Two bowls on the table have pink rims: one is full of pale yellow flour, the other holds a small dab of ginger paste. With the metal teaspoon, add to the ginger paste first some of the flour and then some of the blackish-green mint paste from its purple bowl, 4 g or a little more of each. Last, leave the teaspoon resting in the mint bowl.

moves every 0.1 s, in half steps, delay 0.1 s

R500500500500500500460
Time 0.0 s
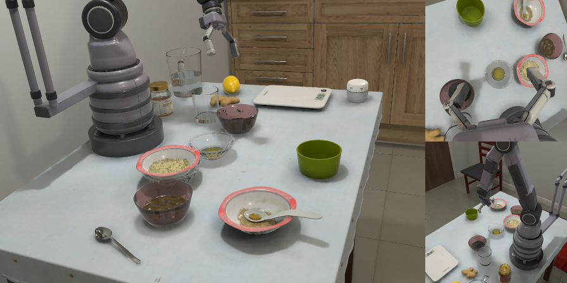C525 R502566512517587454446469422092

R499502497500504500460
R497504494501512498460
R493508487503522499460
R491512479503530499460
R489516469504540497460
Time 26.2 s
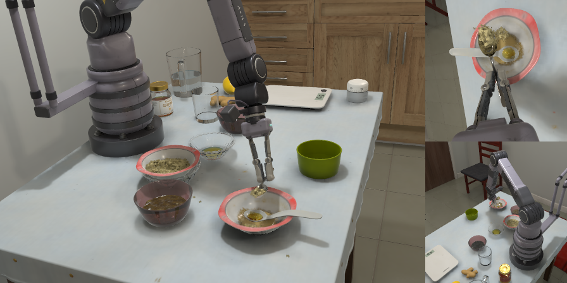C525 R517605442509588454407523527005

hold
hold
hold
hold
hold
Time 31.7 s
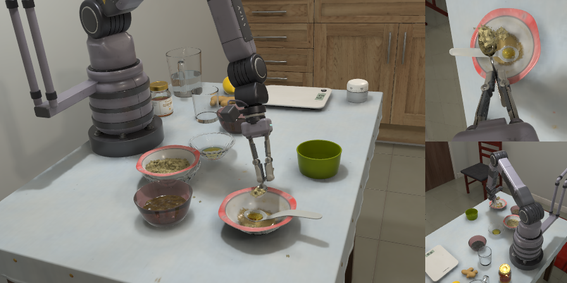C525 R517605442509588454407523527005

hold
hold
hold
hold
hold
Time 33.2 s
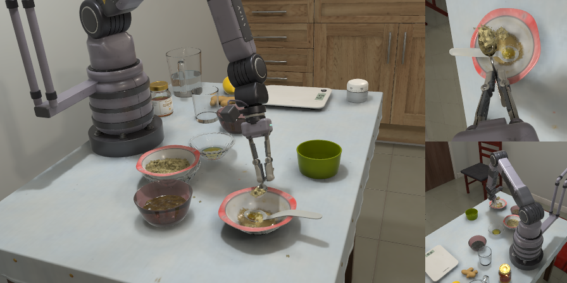C525 R517605442509588454407523527005

hold
hold
hold
hold
hold
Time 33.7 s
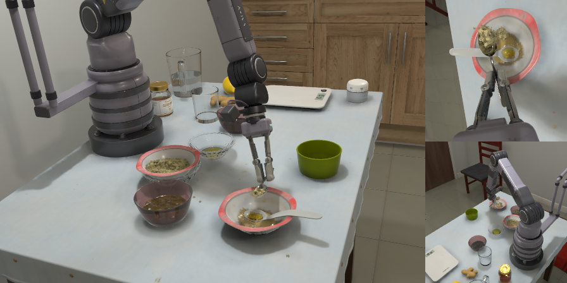C525 R517605442509588454407523527005

hold
hold
hold
hold
hold
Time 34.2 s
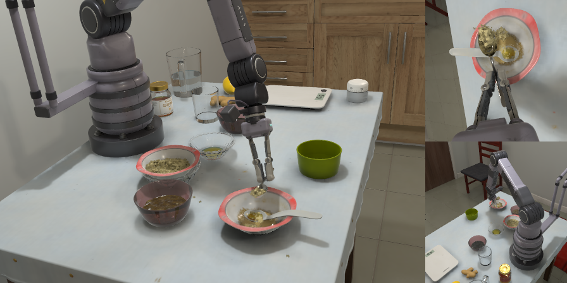C525 R517605442509588454407523527005

hold
R496500500499494497500
R494502503502488492500
R494500503511488488500
R497496501522494485500
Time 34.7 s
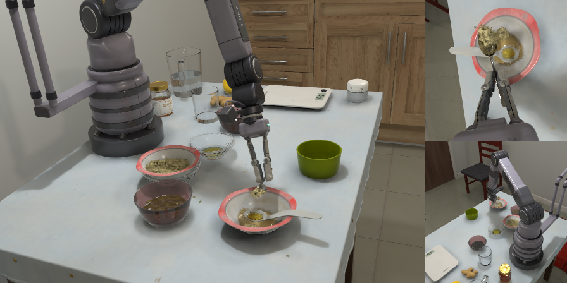C525 R517606443513588454406526523005

R501492498534510480500
R510490494546522475500
R510486490552514485500
R502488488554502497500
R495490484555502507500
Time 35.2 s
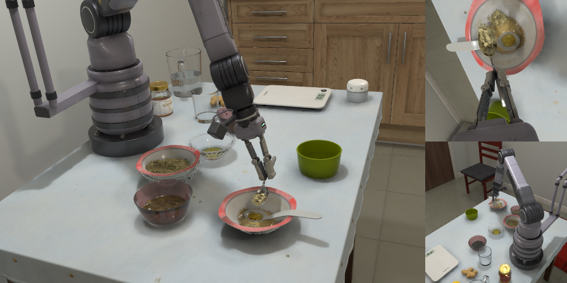C525 R518603442528595484414532539005

R500488479557504508500
R500488475559508505500
R499490472560510499500
R493490471558508490500
R488490468553504481500
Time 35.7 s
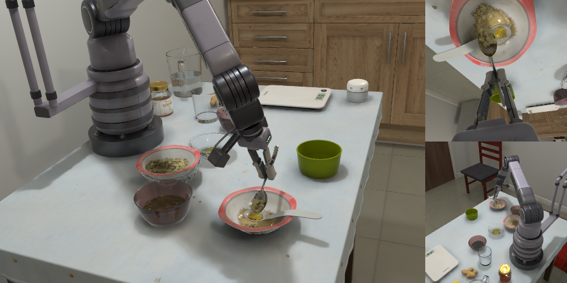C525 R518601436525591533415504553005

R481490467549504472500
R478492470546506466500
R476496473538510464500
R477498479530510466500
R484496484521508475500
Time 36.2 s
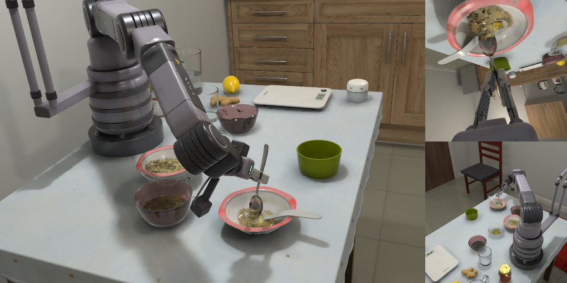C525 R513599427546560565419500558005

R492494493
R505488503494498506500
R515482510483492518500
R518474521474490527500
R517466532469488528500
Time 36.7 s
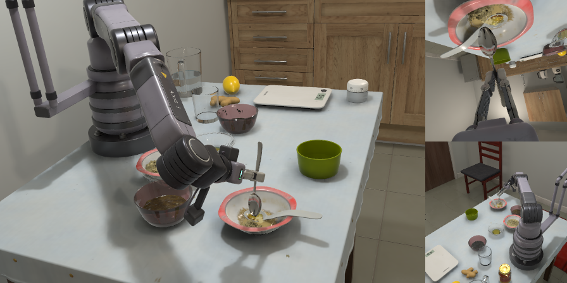C525 R512596426550555567419502559005

R514454546469488524500
R508446561474488518500
R504444580479486514500
R502450597485486510500
R500466609489488508500
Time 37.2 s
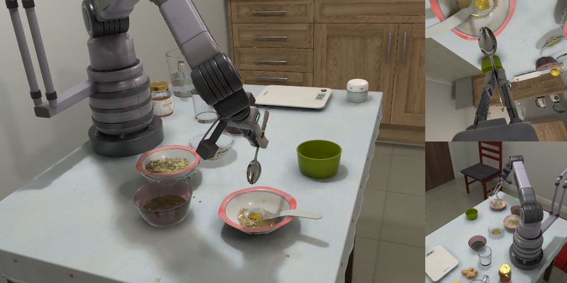C525 R515584440530579553413499550005

R499482618491488509500
R499494623493486508500
R497500626493486508500
R497502626492488507500
R497502626490486506500
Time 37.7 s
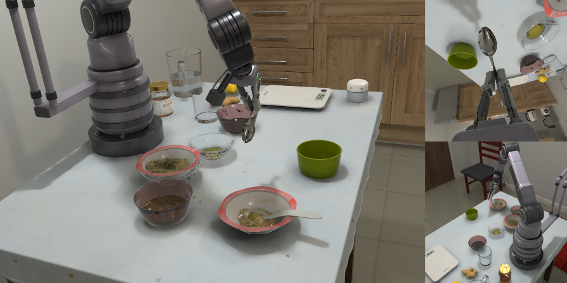C525 R515579472518585549408497539005

R497504626489486503500
R496504628487486502500
R495502630487486502500
R495502627490486501500
R494502629488486500500
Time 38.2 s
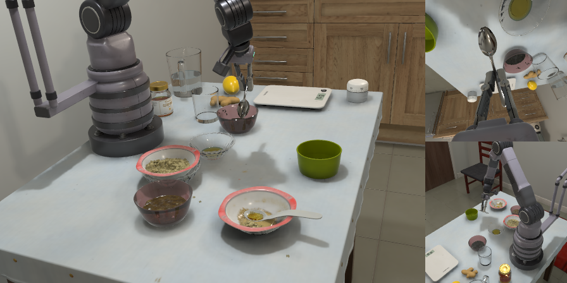C525 R513580506509591540404498527005

R493504626489486499500
R491510621489484499500
R492516614491484500500
R495528602491486500500
R496540591493488501500
